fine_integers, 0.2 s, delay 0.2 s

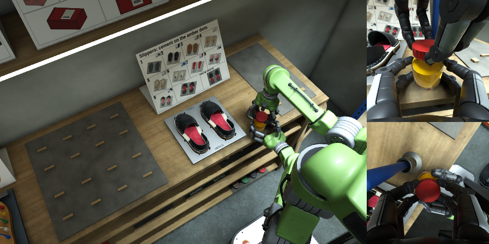R 479 -74 86, 0 0 -100, -87 -49 0, 31, tips 19 -23 145, 18 24 146, -18 26 146, -18 -25 146. L 475 -72 34, 97 -12 -21, -13 -99 0, 53, tips 19 34 146, 18 -35 146, -18 -36 146, -18 34 146. Base. Camera 8 597 1192, 47 -28 -84, -51 -86 0
47940,-7366,8613,27124,-15841,-51,3141,1869,-2324,14514,1842,2418,14563,-1842,2604,14584,-1842,-2510,14555,47521,-7225,3429,23772,-1530,19227,5300,1907,3381,14619,1842,-3519,14645,-1842,-3637,14614,-1842,3417,14619,0,0,0

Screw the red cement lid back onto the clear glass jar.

48153,-7441,8098,27156,-15850,-1,1643,1754,-114,13614,2142,-988,12963,-1542,-1000,12983,-1542,1091,12855,47537,-7193,3396,23752,-1522,19249,3856,1862,746,13784,1842,368,13196,-1842,176,13344,-1842,-358,13270,-15,-16,-2
